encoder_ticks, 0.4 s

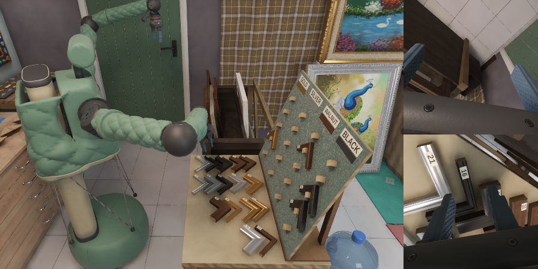R joints -49 112 39 134 79 -71 137, 580 -368 822, 18 -10 -98, 95 29 15, 41. L joints 150 60 -120 108 124 -104 45, 609 377 1240, 0 0 -100, 0 100 0, 110. Torso joints 511. Base. Camera -27 -1444 1689, 40 75 -54, 88 -47 -1
1494,3326,2487,3570,2950,1242,3606,41,3755,2726,680,3277,3453,868,2556,110,511,0,0,2048

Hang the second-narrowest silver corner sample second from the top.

1488,3341,2464,3582,3077,1267,3575,41,3755,2726,680,3276,3453,868,2556,110,511,0,0,2048
